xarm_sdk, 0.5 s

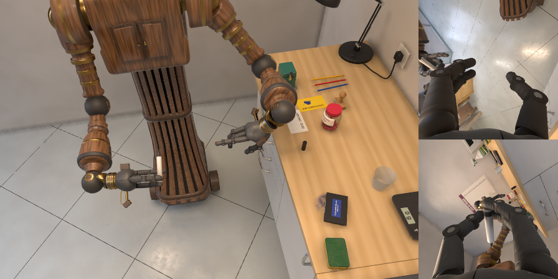R 552 -6 159, 10 99 2, -53 7 -85, 12, tips 0 -16 144, 23 1 143, 0 14 147, -23 78 145. L 473 291 161, -9 -61 -79, 3 79 -61, 57, tips 0 44 145, 23 -31 147, 0 -31 147, -23 -103 129. Camera 1206 168 1165, -62 2 -79, 12 99 -7
right.set_servo_cartesian([551.7, -5.7, 159.4, -88.7, 32.1, -4.9])
right.set_gripper_position(78)
right.move_thumb(0.0, -15.5, 144.1)
right.move_index(23.0, 0.7, 143.3)
right.move_middle(0.0, 13.8, 147.0)
right.move_ring(-23.0, 78.4, 144.8)
left.set_servo_cartesian([473.2, 290.7, 160.5, -142.4, -2.8, 175.6])
left.set_gripper_position(387)
left.move_thumb(0.0, 43.7, 145.1)
left.move_index(23.0, -30.9, 146.6)
left.move_middle(0.0, -31.4, 146.8)
left.move_ring(-23.0, -102.6, 129.1)

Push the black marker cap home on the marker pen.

right.set_servo_cartesian([580.6, -25.8, 156.5, -102.9, 37.2, -39.5])
right.set_gripper_position(0)
right.move_thumb(0.0, -8.4, 141.3)
right.move_index(23.0, 0.2, 142.7)
right.move_middle(0.0, 0.9, 142.0)
right.move_ring(-23.0, 79.2, 144.9)
left.set_servo_cartesian([450.2, 412.4, 131.7, -167.5, 2.2, 157.2])
left.set_gripper_position(298)
left.move_thumb(0.0, 33.2, 145.1)
left.move_index(23.0, -27.8, 146.1)
left.move_middle(0.0, -27.6, 146.3)
left.move_ring(-23.0, -102.8, 129.5)
